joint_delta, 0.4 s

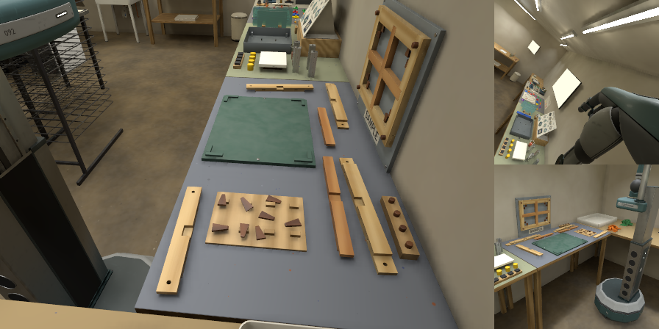R joints -70 -17 51 81 3, 145 285 1904, 13 46 -88, 34 81 48, 70, tips 15 -12 123, 15 104 124, 6 44 74. Torso joints 897. Base. Camera 596 -480 1366, -10 78 -62, 99 13 1

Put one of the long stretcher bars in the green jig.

R567519626371500474t500516501i500478501m500500500
